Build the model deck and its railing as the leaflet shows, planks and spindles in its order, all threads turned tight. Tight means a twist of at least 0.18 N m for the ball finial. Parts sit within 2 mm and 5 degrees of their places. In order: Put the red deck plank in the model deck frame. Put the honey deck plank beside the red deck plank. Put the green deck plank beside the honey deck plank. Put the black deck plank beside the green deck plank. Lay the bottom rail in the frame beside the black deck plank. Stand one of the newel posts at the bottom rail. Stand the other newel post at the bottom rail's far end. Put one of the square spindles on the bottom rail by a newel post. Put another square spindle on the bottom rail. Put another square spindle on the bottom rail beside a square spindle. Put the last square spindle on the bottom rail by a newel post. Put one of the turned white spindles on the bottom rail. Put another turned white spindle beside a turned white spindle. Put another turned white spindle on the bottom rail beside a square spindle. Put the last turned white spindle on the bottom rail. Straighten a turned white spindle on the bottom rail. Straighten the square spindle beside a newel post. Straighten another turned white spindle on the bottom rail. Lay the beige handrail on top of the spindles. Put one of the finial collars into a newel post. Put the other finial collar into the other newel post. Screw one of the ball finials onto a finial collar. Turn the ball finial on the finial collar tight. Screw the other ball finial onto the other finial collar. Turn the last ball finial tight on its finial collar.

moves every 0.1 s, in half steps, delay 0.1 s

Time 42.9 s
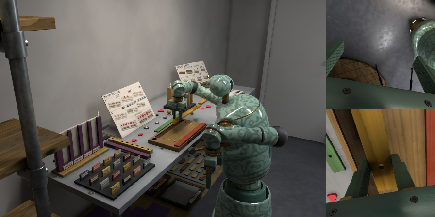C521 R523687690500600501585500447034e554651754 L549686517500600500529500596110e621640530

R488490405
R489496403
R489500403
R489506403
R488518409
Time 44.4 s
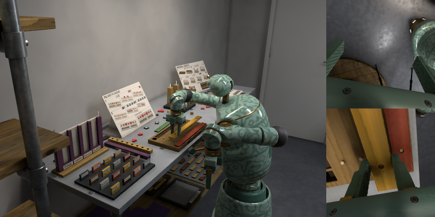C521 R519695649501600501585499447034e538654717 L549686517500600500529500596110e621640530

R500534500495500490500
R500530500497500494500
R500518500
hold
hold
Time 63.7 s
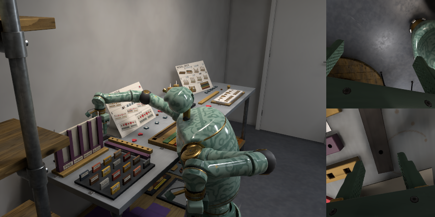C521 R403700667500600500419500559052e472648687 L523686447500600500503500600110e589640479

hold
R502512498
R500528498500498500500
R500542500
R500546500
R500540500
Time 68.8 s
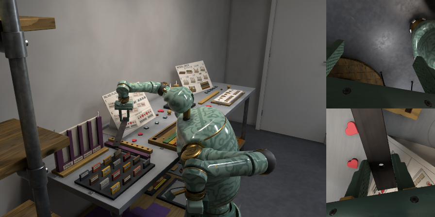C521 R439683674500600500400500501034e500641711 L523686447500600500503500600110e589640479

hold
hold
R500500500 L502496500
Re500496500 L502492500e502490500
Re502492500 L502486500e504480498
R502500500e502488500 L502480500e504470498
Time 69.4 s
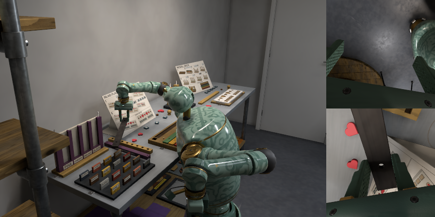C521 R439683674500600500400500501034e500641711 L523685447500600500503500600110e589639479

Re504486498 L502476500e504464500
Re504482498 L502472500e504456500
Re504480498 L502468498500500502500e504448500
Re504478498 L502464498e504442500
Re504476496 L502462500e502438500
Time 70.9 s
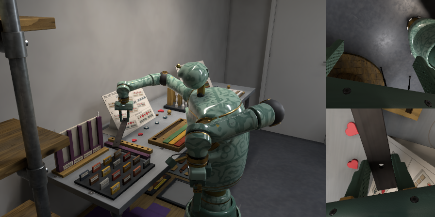C521 R439684674500600500400500502034e502622708 L524655447499600501503499600110e590593479

Re502484496 L500474500e498462500
R502496500e502486498 L500478500e498468500
Re502490498 L500482500e498476500
L502488500e498484502
L500494500e498490502
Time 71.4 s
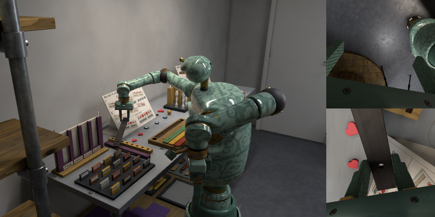C521 R439684674500600500400500501034e503618707 L523649447499600500503500600110e589583479

L500496500500500500500e498496500
hold
hold
hold
B499501496
B496502485
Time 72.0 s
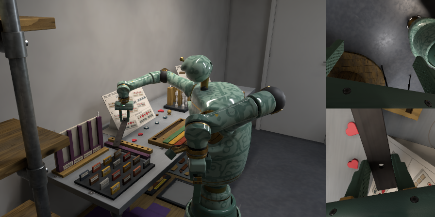C521 R439684674500600500400500502034e503617707 L523649447500600500503500600110e589581479

B491503472
B487505459
B484506447
B481507437
R500498500 B479508431
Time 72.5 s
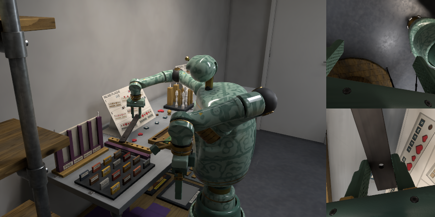C521 R460683690500600500401500516034e523617712 L510649453500600500517500598110e581581475

B478509428
B479509428
B480509431
B481508437
B483506445
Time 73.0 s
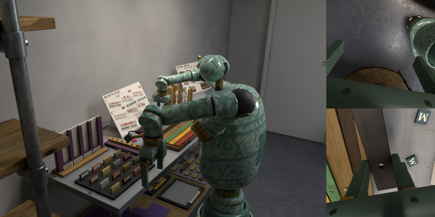C521 R502683710500600500409500542034e569617714 L487649469500600500543500590110e562581471

B487505457
B491504470
B495502485
hold
hold
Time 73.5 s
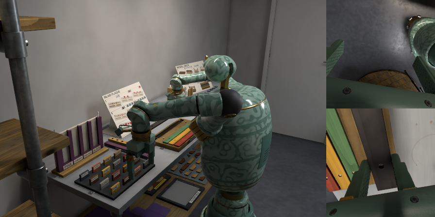C521 R522683715500600500415500552034e594617711 L479649477500600500553500585110e551581471

hold
hold
R504500500
R516504503
R529508509
R551506517
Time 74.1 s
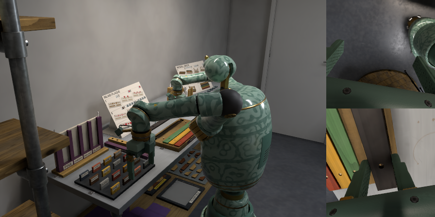C521 R524684716500600501415500552034e595618711 L479649477500600500553500585110e551581471

R568508522
R566522520
R555536517500500500500
R531538509
R510530503
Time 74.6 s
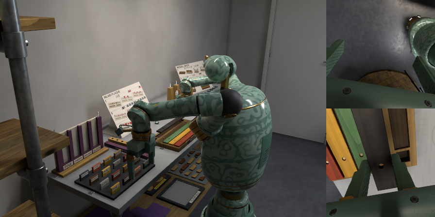C521 R540691721500600501415499552034e610621712 L479649477500600500553500585110e552581471

R500516500
hold
hold
hold
hold
R498514498496498496500
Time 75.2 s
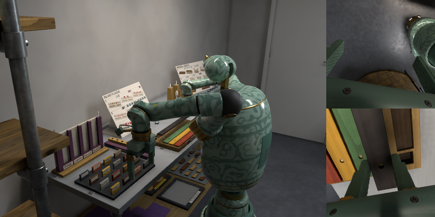C521 R540694721500600501415499552034e610623712 L479649477500600500553500585110e551581471

R498530498493498491500
R498536498493500491500
R498530498494500495500
R500518498498500498500
hold
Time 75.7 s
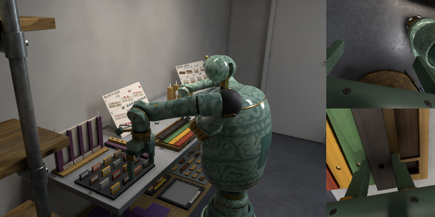C521 R539701721506600496414507551034e605625712 L479649477500600500553500585110e551581471

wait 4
R502498500
hold
R502498500
hold
hold
R500504500
R500510500
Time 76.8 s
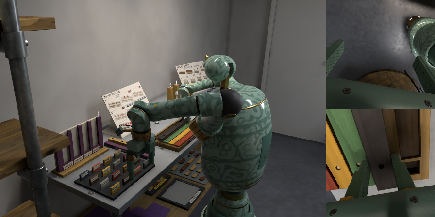C521 R540702721506600497415507551034e605625713 L479649477500600500553500585110e551581471

R500512498
R500510498
hold
hold
hold
R500500500500500500510
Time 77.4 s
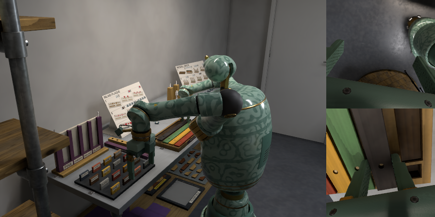C521 R539704721506600496415507552034e604626713 L479649477500600500553500585110e551581471

R500500500500500500508
hold
hold
hold
hold
R500478500
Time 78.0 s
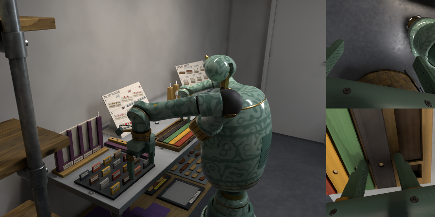C521 R539704721506600496415507552042e604627713 L479649477500600500553500585110e551581471

R497458494500506500506
R476450472502522498500
R456454448504538498500
R442464431504542500500
R437478422502542500500
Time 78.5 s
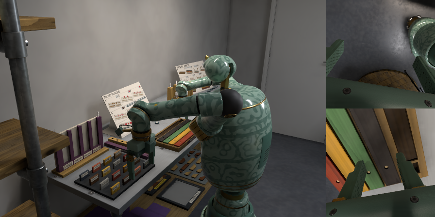C521 R533694713505600497427506568048e602623712 L479649477500600500553500585110e552581471

R435488420502540500500e433488490
R433490420502540500500e433494488
R433492420502538502500e429498484
R435496420502538502500e428502479
R435496420502538502500e428506475
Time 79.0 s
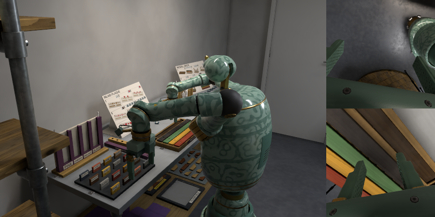C521 R515691691504600498457504590048e584621709 L479649477500600500553500585110e551581471

R435498420502538502500
R433498422502536502500
R435500420502536502500
R433500420502536502500
R433500420502536502500
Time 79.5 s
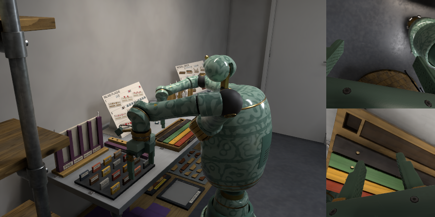C521 R498690668503600498491502600048e563623699 L479649477500600500553500585110e551581471

R435502420502536502500
R435502422502538504500
R435504422502538504500
R435506422502538502500
R435510424502538502500
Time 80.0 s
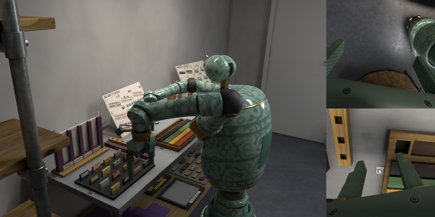C521 R480691646502600499527500596048e544626682 L479649477500600500553500585110e551581471

R440516430502538504500
R460524452502528504500
R480528478502516502500
R492518495
R498506500500502502500
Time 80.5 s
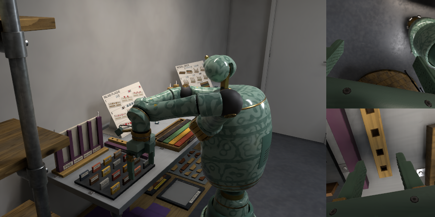C521 R469697632501600500550499586048e534632663 L479649477500600500553500585110e551581471

hold
hold
R502498502
hold
R500506500
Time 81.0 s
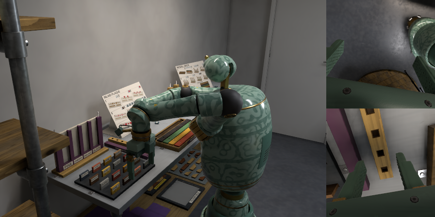C521 R469697632500600500551500586048e534632663 L479649477500600500553500585110e551581471

R498522500
R500538500
R500552500
R500550500
R502538500
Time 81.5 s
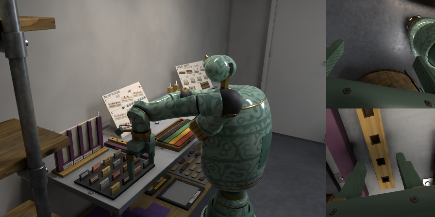C521 R469707632500600500551500586048e533637661 L479649477500600500553500585110e551581471

R500522500
hold
hold
hold
R502498500500500500471
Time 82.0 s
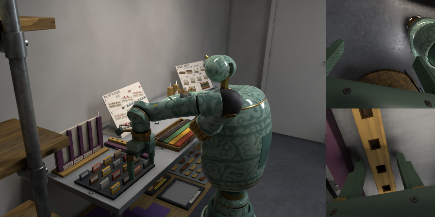C521 R468711632500600500551500586048e533641660 L479649477500600500553500585110e551581471

hold
hold
hold
R500488500
R500470500
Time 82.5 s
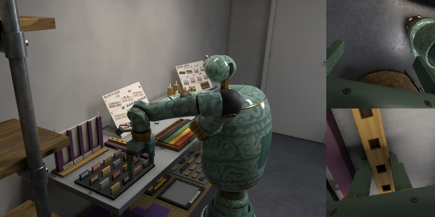C521 R469711632500600500551500586029e533641660 L479649477500600500553500585110e551581471

R500456500
R502452500
R500462500
R500482500
hold
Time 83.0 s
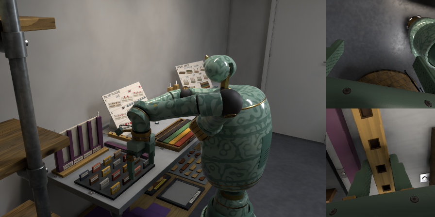C521 R469701632500600500551500586029e533635662 L479649477500600500553500585110e551581471

hold
hold
R502476500502500502500
R502452502502502502500
R503424506500504500500
R507406511500508500500
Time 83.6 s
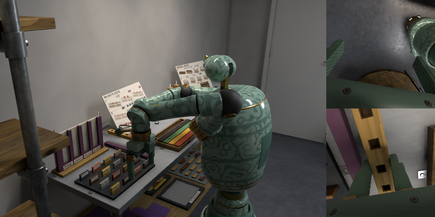C521 R469696632499600501551500586029e534631663 L479649477500600500553500585110e551581471

R516398522500518500500
R525406532500528500500
R532434545500536500500
R537464554500542500500e531488553
R539486556500546500500
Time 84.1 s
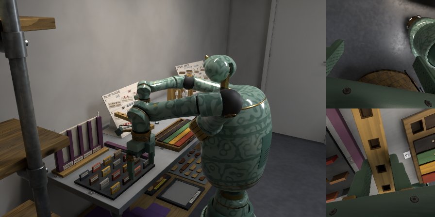C521 R473673640499600501568500574029e539617671 L479649477500600500553500585110e551581471

R539496556500546500500
R539498556500546500500
R539500556500544498500
R539500556500546498500
R537500554500546500500
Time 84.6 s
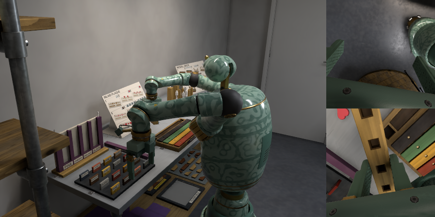C521 R484671655500600500593500538029e549618686 L479649477500600500553500585110e551581471

R539500554500544500500
R539500554500544500500
R536508549500544500500
R530520543502544498500
R525536536502544498500
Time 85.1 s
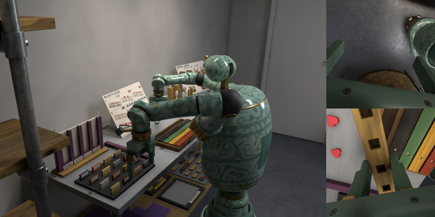C521 R493672670499600500600501495029e561620697 L479649477500600500553500585110e551581471

R520548528500544500500
R516562520500544500500
R511570513502542500500
R505562507502528500500
R502546500502516500500
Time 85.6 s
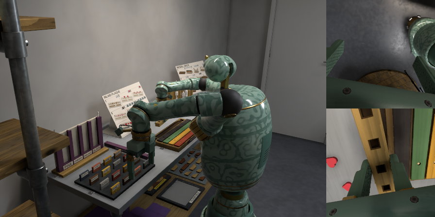C521 R498687677500600500589500454029e566630701 L479649477500600500553500585110e551581471

R502522500
R500506500
R500498500500500500500
hold
R502502500
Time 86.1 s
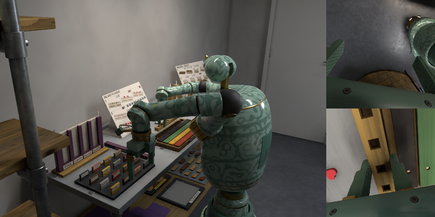C521 R498693677500600501585500448029e566634701 L479649477500600500553500585110e551581471

R502518498
R500534498
R500540498
R500534498
R500520500
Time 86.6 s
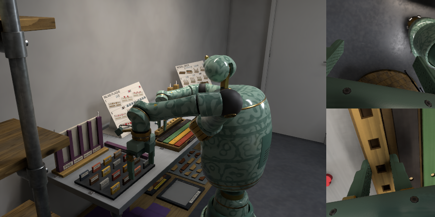C521 R498700677501600500585500448029e566638701 L479649477500600500553500585110e551581471

hold
R502498500
hold
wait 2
R500506498
R502512498
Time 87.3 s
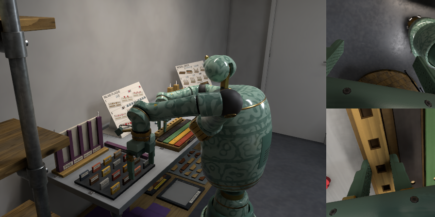C521 R498702677500600501585500448029e566640701 L479649477500600500553500585110e551581471

R502514500
R500512500
hold
hold
hold
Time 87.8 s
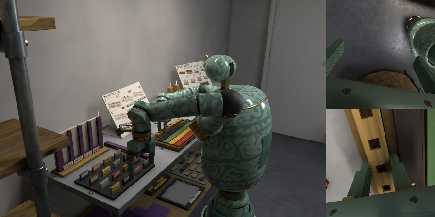C521 R498704677500600500585500448029e566641700 L479649477500600500553500585110e551581471

R500494500
R500476500
R500460502
R502454500
R502456500
